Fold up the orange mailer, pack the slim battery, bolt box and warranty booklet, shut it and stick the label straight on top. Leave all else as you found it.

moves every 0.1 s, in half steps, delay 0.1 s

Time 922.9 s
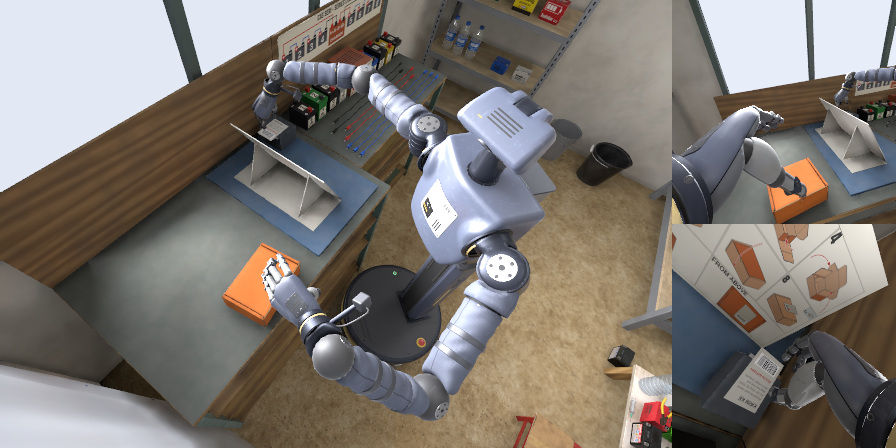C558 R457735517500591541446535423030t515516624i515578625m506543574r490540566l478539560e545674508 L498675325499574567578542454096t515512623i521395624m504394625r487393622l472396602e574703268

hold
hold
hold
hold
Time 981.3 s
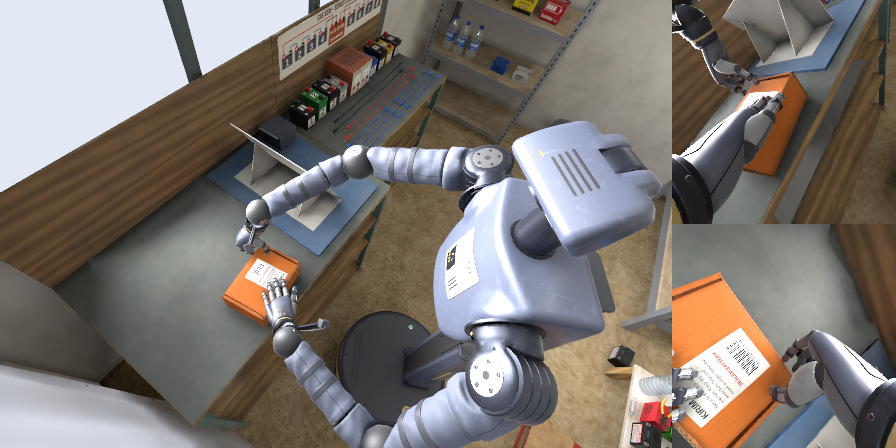C558 R462752378538592495408539511027t515518625i515576626m506543574r490540566l478539559e535672411 L489760330501599512531512406030t555396575i527357597m505346602r482355597l461379588e547708242

L490510503
L483510507
L477510508m498507507
L472512512m496506506
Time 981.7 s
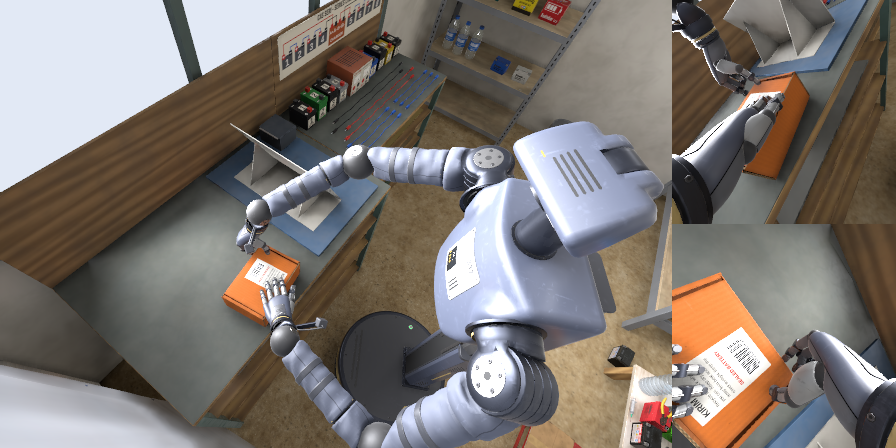C558 R462752378538592495408538511027t515518625i515576626m506543574r490540566l478539559e535672411 L485760332501599513531512406029t555396575i527357597m508349603r482355597l460379588e545708245

L470512512
L470510512m494506507
L470510512
L470510512m493507507
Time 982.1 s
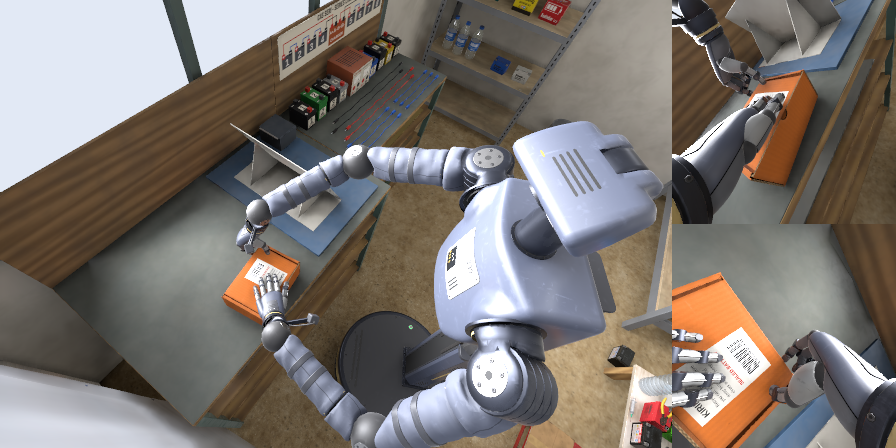C558 R462752378538592495408538511027t515518625i515576626m506543574r490540566l478539559e535672411 L480760334501599513530512406029t555396575i527357597m508347602r482355597l460379588e541707250

L470510511m492507507
L470510511
L470510511m492507507
L472510510
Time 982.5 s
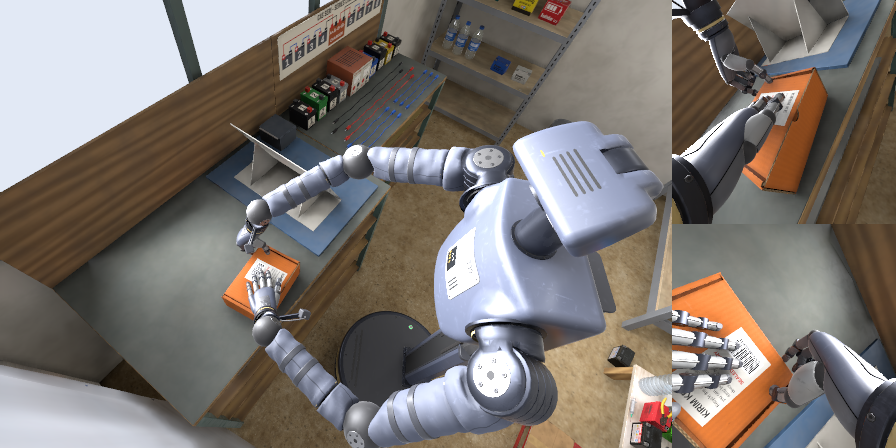C558 R462752378538592495408538511027t515518625i515576626m506543574r490540566l478539559e535672411 L475760337501599513530512405029t555396575i527357597m505347602r482355597l460379588e537705255

L476510509
L481510505
L487510504m494507507
L490510501
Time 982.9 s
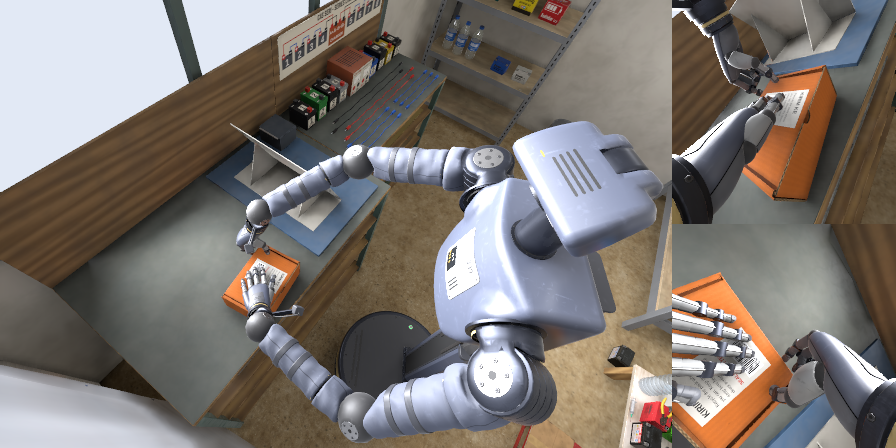C558 R462752378538592495408538511027t515518625i515576626m506543574r490540566l478539559e535672411 L471759339501599513530512405029t555396575i527357597m504347602r482355597l460379588e534704258

hold
hold
Lm495506507
hold
hold
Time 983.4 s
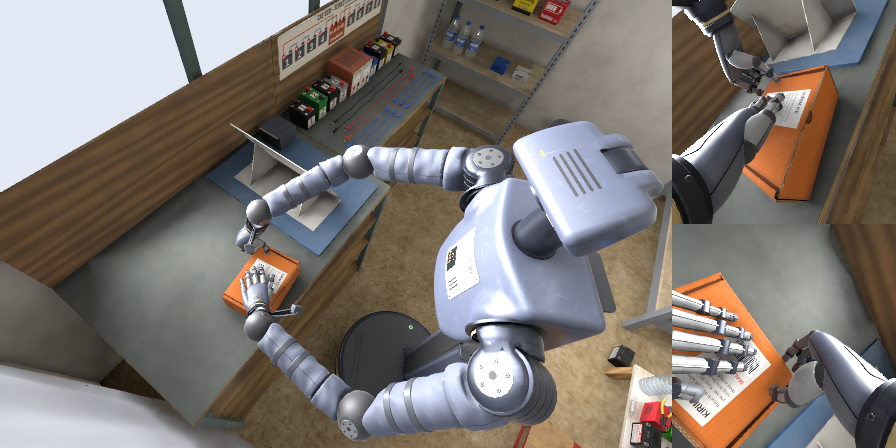C558 R462752378538592495408539511027t515518625i515576626m506543574r490540566l478539559e535672411 L471759339501599513530512405030t555396575i527357597m504347602r482355597l460379588e534704259

R495478504t500492500i500507500 L497490497m495505506
R494454508t500484500i500515500 L500468492
R501438510t500477500i500522500 L502450479m498503503
R514430513t500476498i500521498e508462543 L509440464m503499499
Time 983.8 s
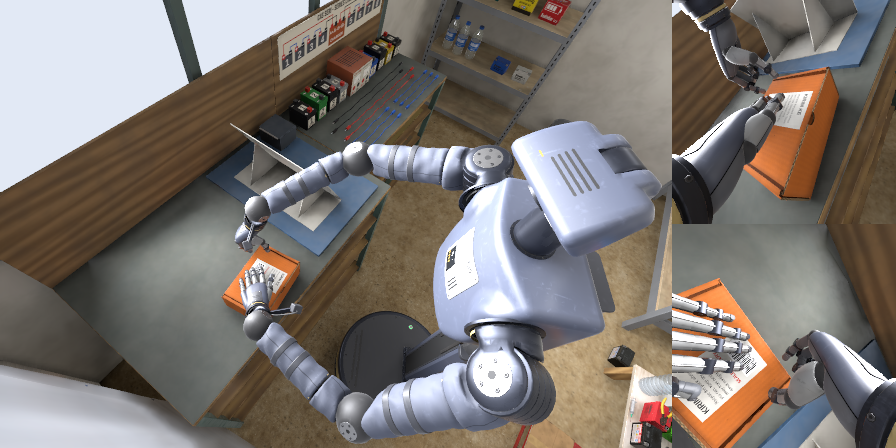C558 R461745379538592495408539511042t515508625i515586626m506543574r490540566l478539559e535668415 L471755338502599511531510405027t555396575i527357597m499351608r482355597l460379588e533703255

R529422515i500515498e515458554 L515436450m505495494
R540420518e523462558 L519436441m504496496
R545422521e529462558 L518438439m502497496
R543422521e530460554 L518440439
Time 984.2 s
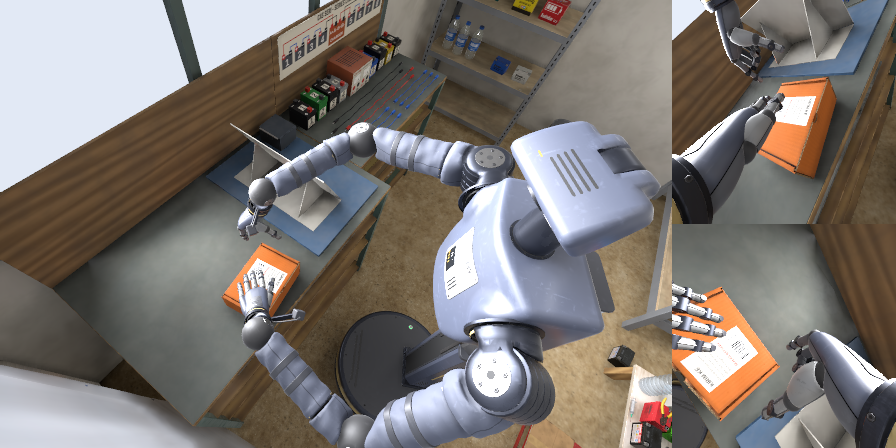C558 R468728382538592495408538512071t515488623i515605624m506543574r490540566l478539559e540659427 L474741326501599510531509406029t555396575i527357597m504347603r482355597l460379588e535700242

R543422521 L518440439
R541428520499498498500 L517444443m501501500
R524454512 L509464464m501501500
R507484504 L503488489m500496495
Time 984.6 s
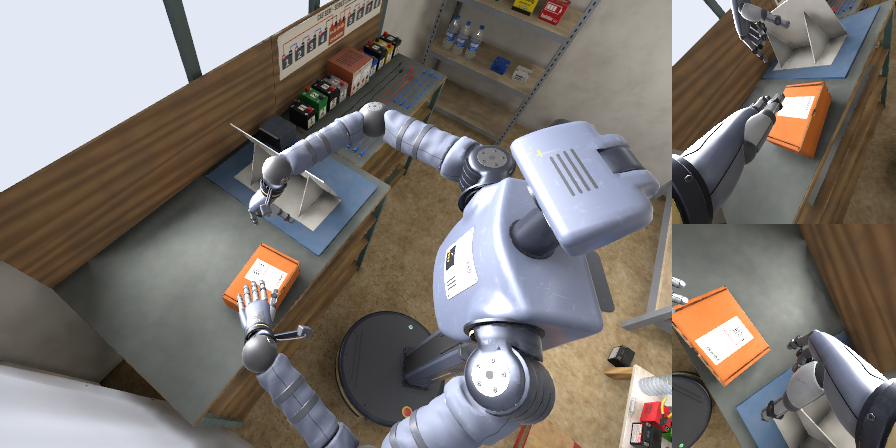C558 R477712387538592495408538511072t515488623i515605624m506543574r490540566l478539559e546652436 L477728314501599510532509406027t555396575i527357597m504351607r482355597l460379588e538696231

hold
hold
Ll500501500
R501500498 Lm500501500
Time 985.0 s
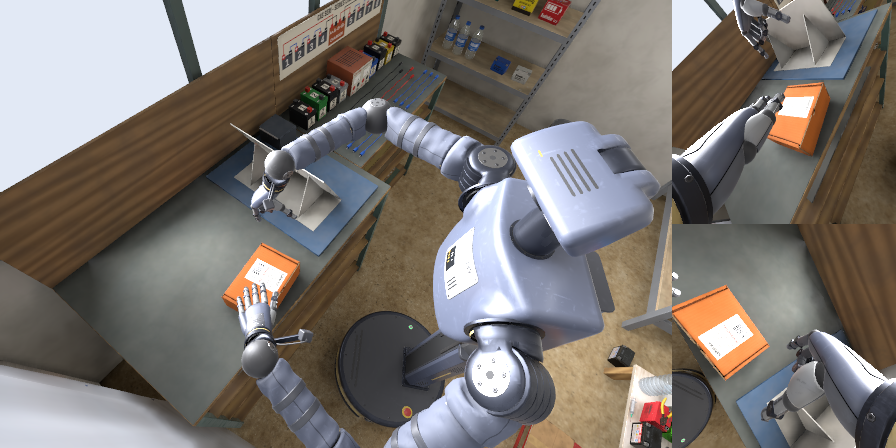C558 R477712387539592495408539511072t515488623i515605624m506543574r490540566l478539559e546652436 L477728314502599510531509406028t555396575i527357597m504349605r482355597l460379588e537696231

R503498495
R503498495 Ll499496495
Lm500495493
hold
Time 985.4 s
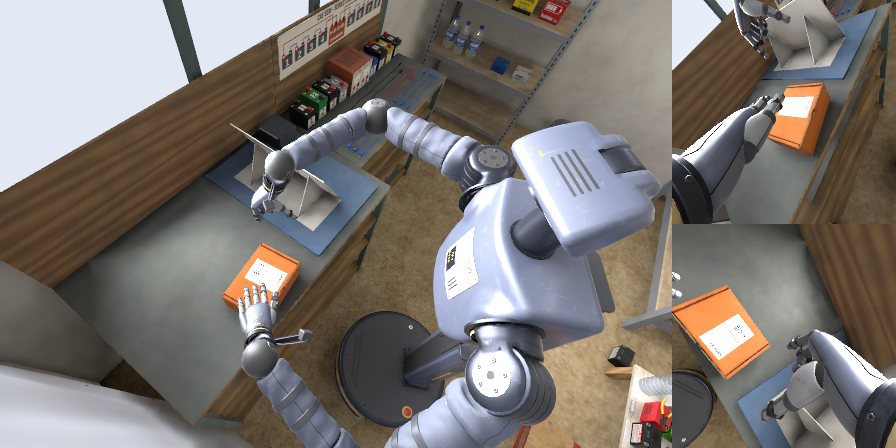C558 R477712386539592495408539511072t515488623i515605624m506543574r490540566l478539559e545652436 L478728313502599510531509406026t555396575i527357597m504353610r482355597l461381590e537696231

hold
hold
hold
hold
